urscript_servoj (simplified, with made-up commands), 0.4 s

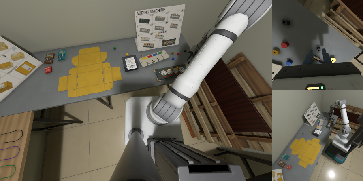R joints 37 45 95 0 41 3, 519 -344 39, -1 1 -100, -64 -76 0, 32. Torso joints 491. Base. Camera -20 149 696, 36 -1 -93, -1 -100 0
servoj([0.6447, 0.7772, 1.6593, 0.0051, 0.7138, 0.0513])
rq_move(181)
set_torso([0.491])
set_base([0.000, 0.000, 0.0000])

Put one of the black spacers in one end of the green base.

servoj([0.6501, 0.7944, 1.6651, 0.0050, 0.6910, 0.0459])
rq_move(197)
set_base([0.000, 0.000, -0.0006])
